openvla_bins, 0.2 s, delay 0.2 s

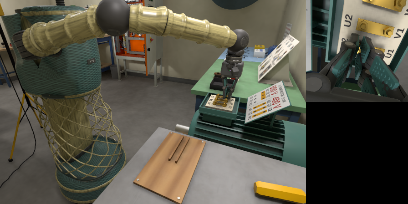R 342 -38 802, 3 90 44, -85 -21 48, 6. Base. Camera 420, -3 -90 -44

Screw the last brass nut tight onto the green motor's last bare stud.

128 128 128 127 110 119 42 128 128 128
